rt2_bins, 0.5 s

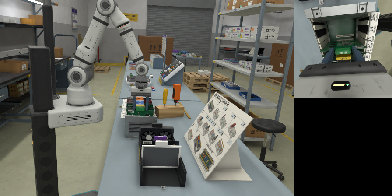R 356 -184 135, 0 0 -100, -91 42 0, 59. Base. Camera -250 -1379 549, 46 85 -26, 88 -46 5

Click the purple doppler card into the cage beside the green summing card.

0 128 128 133 128 127 128 106 128 128 128
